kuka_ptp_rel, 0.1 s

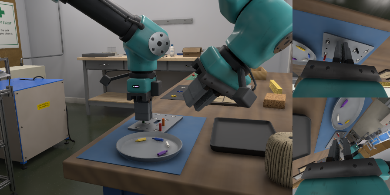R joints -5 50 72 25 66 -61, 704 -113 104, -12 67 -73, -79 38 48, 14. L joints -17 60 71 -23 57 140, 756 63 28, 0 0 -100, 95 32 0, 5. Camera 249 -349 224, 77 60 -22, 62 -79 -2

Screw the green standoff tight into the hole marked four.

L: PTP_REL {A1 -0.01, A2 0.00, A3 0.02, A4 -0.02, A5 -0.02, A6 -3.99}
L: GRIP(4.2)
